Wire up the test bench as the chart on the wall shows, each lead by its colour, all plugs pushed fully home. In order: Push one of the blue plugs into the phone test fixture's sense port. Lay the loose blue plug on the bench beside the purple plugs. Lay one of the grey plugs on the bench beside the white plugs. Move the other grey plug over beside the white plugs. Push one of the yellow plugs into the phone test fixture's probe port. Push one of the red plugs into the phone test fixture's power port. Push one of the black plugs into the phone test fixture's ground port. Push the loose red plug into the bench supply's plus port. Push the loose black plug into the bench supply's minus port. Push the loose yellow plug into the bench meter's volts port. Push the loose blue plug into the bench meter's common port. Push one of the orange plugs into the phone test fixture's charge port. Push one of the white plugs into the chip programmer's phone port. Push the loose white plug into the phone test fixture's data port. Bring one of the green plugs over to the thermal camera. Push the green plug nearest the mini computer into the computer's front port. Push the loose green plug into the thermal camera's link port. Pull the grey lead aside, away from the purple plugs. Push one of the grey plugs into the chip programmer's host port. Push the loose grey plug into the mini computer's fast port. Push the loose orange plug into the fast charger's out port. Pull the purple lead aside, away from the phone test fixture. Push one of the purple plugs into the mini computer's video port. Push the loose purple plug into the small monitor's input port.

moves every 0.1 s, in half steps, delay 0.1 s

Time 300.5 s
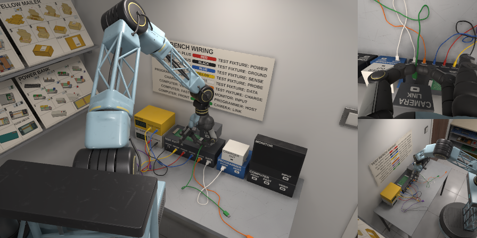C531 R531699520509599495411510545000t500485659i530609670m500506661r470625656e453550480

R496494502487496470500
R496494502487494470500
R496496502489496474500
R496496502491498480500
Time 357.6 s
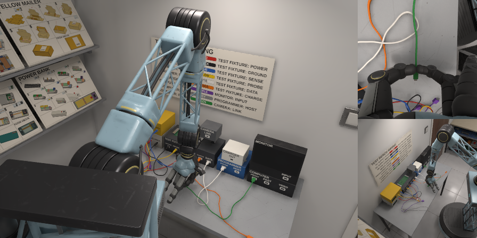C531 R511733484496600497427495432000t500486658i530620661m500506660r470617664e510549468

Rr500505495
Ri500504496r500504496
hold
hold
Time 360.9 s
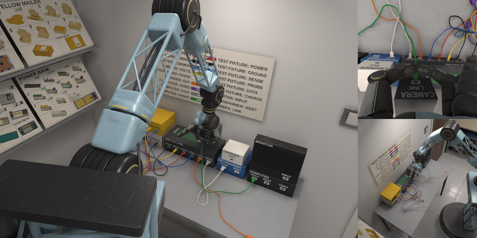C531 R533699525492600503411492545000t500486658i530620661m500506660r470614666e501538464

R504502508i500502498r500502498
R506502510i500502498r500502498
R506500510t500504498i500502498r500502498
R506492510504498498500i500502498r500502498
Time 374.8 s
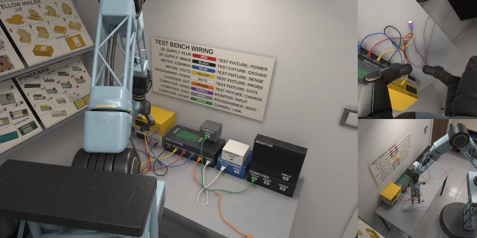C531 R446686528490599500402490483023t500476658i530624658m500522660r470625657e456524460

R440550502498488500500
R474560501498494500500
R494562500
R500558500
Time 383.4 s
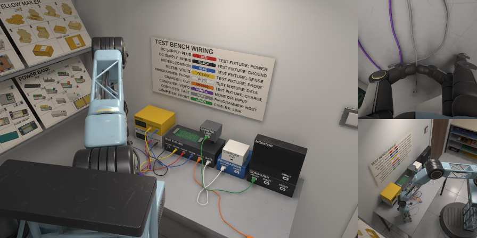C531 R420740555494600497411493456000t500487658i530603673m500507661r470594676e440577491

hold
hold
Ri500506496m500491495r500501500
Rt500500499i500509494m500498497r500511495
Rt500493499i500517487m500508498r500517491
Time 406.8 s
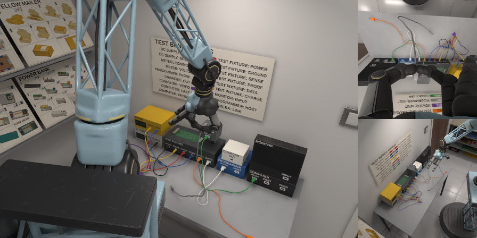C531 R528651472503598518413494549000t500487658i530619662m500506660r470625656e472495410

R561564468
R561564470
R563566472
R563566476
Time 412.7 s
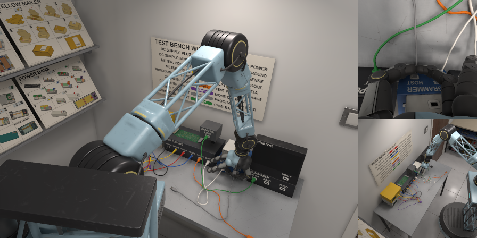C531 R572735505496598519409488540000t500486659i530619662m500506661r470625656e537563458

hold
hold
hold
R504496506
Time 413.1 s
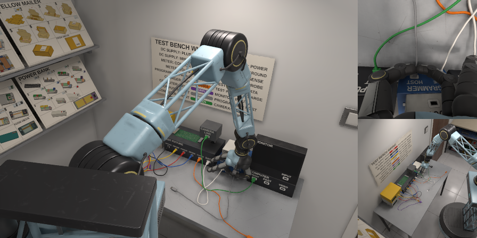C531 R572735505496598519409488540000t500486659i530619662m500506661r470625656e537563458

R500500500
R498502498
R498500498e498498500
hold
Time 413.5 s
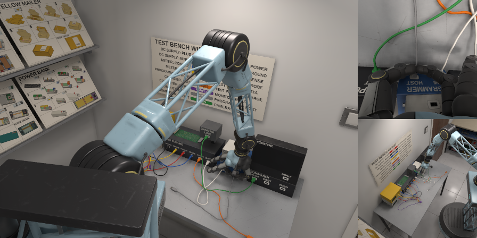C531 R571736505497598520409489540000t500486659i530619662m500506661r470625656e537563457

hold
hold
hold
hold
Rt500502498m500506499r500500501
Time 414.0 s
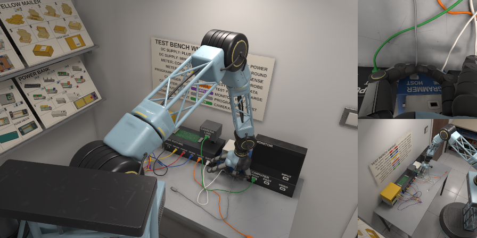C531 R571736505497598520409489540000t500486659i530619662m500506661r470625656e537563458

Rt500498499m500510499
Rt500493498m500516498
Rt500488499m500515500
Rm500508501
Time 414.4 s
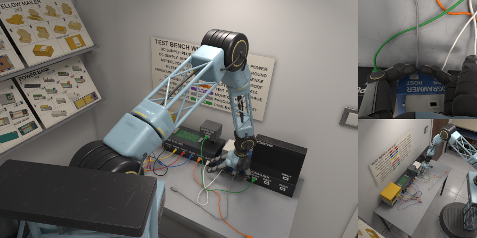C531 R571735505497598520409489540019t500479657i530619662m500521659r470625657e537562457

R500500498t500495500
Rt500499501
Rm500499500
hold
hold
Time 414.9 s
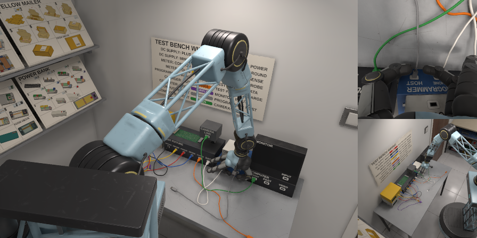C531 R571735505497598520409489540023t500476658i530619662m500522660r470625657e537562457

R498500498
R498498496
R498496496
R498490496
R498472496
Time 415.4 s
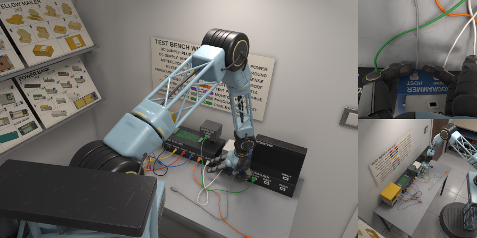C531 R571735504497598520409489540022t500476658i530619662m500522660r470625657e537561457

R498444498
R500410500
R498380500e438412486
R498362500e426404484
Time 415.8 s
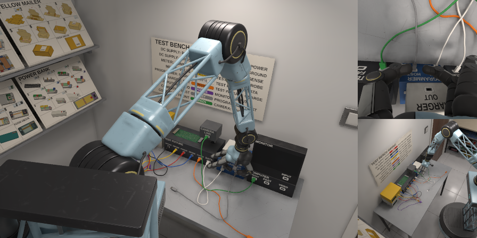C531 R571718504497598521409489540022t500476658i530619662m500522660r470625657e530548453

R498356502e423404478
R486366498498492502500e427412472
R462380489496478502500
R427414480492460502500
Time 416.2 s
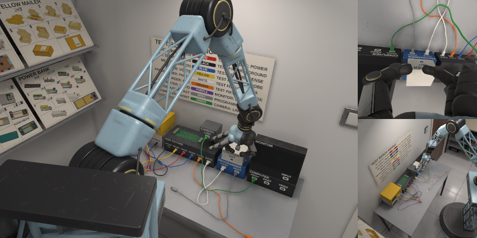C531 R569694503496598520408489537022t500476658i530619662m500522660r470625657e516530447

R393456473490440502500
R371490467488426502500
R363502464488422502500e466470485
R359502464488422500500e479472477
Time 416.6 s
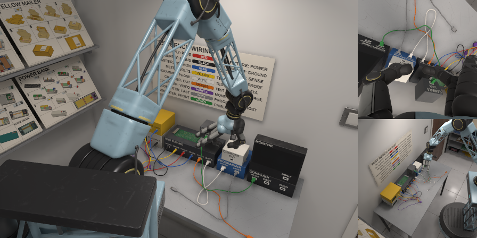C531 R544685496488599510401490489022t500476658i530619662m500522660r470625657e507520442

R359502464488422498500e491474470
R363502464488422496500e483476480
R363502464488422496500e470480491
R377516471492432496500e466492509
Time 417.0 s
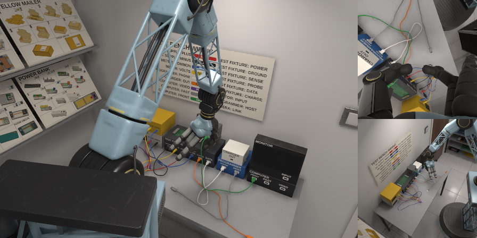C531 R516685488490599496421490439022t500476658i530619662m500522660r470625657e503515437

R407542476494450496500e483514530
R444560485496470498500e505532542
R476564495e517540546
R494562500e517542544
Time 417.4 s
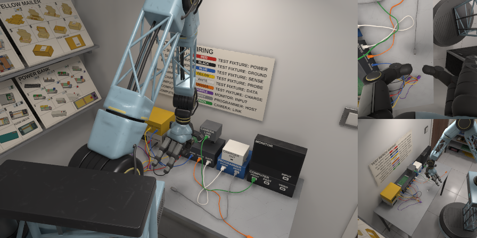C531 R503696485494599492439490421022t500476658i530619662m500522660r470625657e501520445

R500560500e515544544
R500560500500500500500
R500560500
R500560500
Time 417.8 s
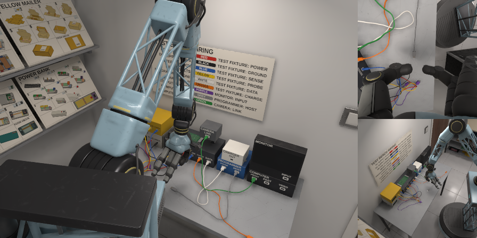C531 R503708485494599491439489422022t500476658i530619662m500522660r470625657e504529454

R502560500
R502560500
R500560500
R498554500
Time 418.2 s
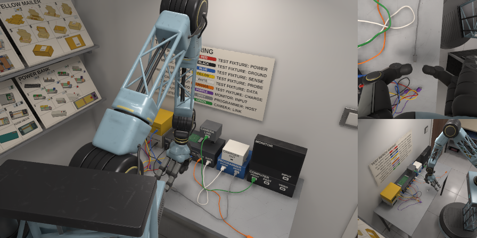C531 R503721485494599491439489422022t500476658i530619662m500522660r470625657e507539462

R500544500
R500530500
hold
hold
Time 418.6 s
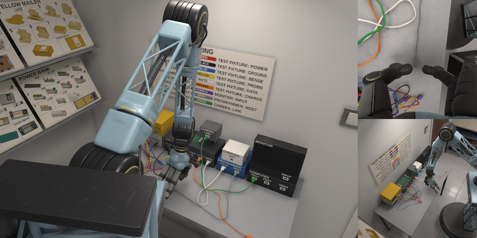C531 R503727485494599491439489422022t500476658i530619662m500522660r470625657e507545466

hold
R500500498
hold
hold
hold
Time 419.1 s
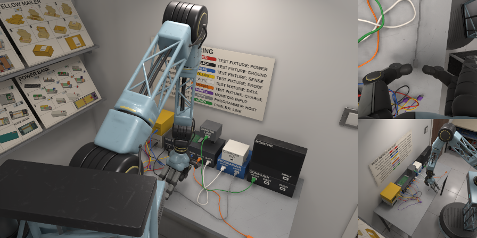C531 R503727484494599492439490422022t500476658i530619662m500522660r470625657e507545466

R500524498
R500548496500498500500
R500566494
R500564496
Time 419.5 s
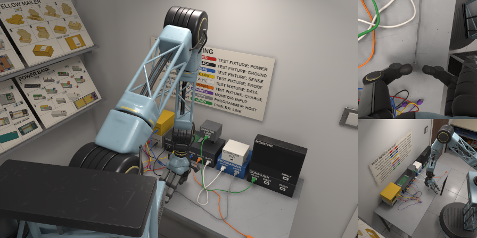C531 R503737484494599491440489421022t500476658i530619662m500522660r470625657e508552471

R500548496
R500530498
R502516500
R500512498
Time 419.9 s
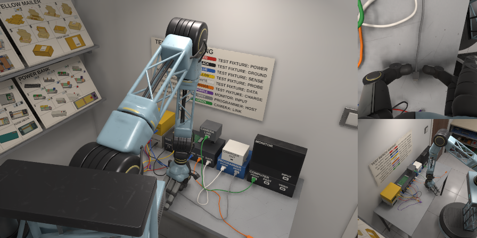C531 R503742484494599492439490421022t500477657i530619662m500522660r470625657e509558474

hold
hold
Rt500498503
hold
hold
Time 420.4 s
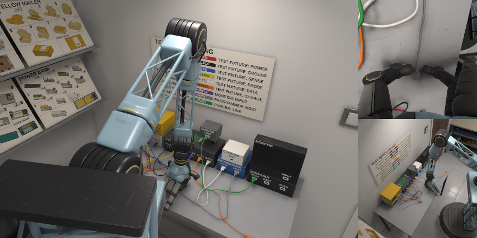C531 R503743484494600493439491421021t500477656i530619662m500522660r470625657e508558474

Rt500497504
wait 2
R498506498t500501502i500506495m500497500
R496504500t500503502m500495500
Rm500495500
Rt500503501m500495500
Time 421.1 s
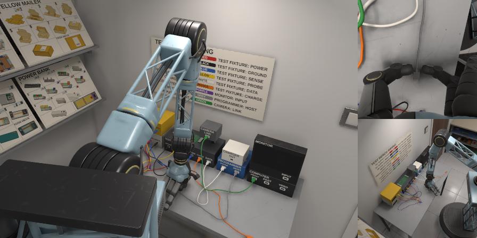C531 R503743484494600492439490421014t500480657i530624658m500517660r470625657e508558474

Rt500503501m500495500
Rm500495500
Rt500503501m500495500
Rt500503501m500495500
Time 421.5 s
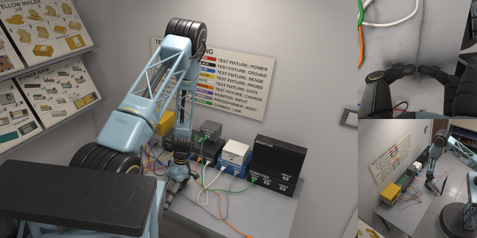C531 R503743484494600492439490421005t500483657i530624657m500512660r470625657e508558474

Rt500503501m500495500
Rt500503501m500496500
Rt500503501
Rt500503501m500499500
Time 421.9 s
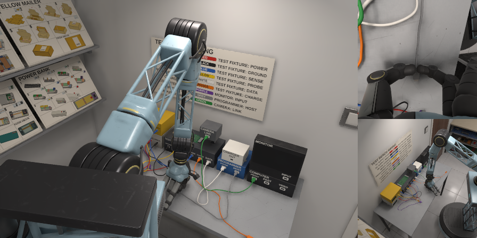C531 R503743484494600492439490421000t500486657i530624657m500508661r470625657e508558474

Rt500499500m500497498
Rt500501500i500498502m500494497r500497502
R498496498i500495504r500495505
R498488498t500502500i500494505r500493506
